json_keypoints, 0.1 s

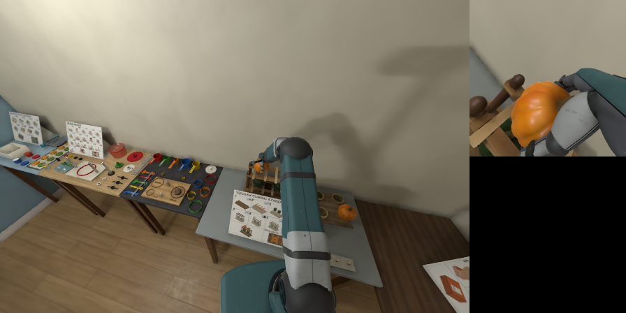R 736 -67 272, 4 -2 -100, 99 -11 4, 93, tips 15 -3 124, 22 105 123, 5 104 124. Base. Camera 24 167 1033, 73 -6 -68, -8 -100 0
{"arm": {"points": [731.4, -65.2, 392.0, 679.8, -61.1, 269.8, 792.3, -73.0, 274.4], "thumb": [15.0, -3.4, 124.1], "index": [21.5, 105.4, 122.6], "middle": [4.7, 104.1, 123.9]}, "base": [0.0, 0.0, 0.000]}

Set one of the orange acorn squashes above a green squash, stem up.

{"arm": {"points": [731.8, -65.7, 380.9, 687.2, -63.0, 259.1, 784.8, -73.1, 262.8], "thumb": [15.4, 15.6, 125.0], "index": [20.2, 85.7, 126.6], "middle": [5.3, 100.9, 124.0]}}
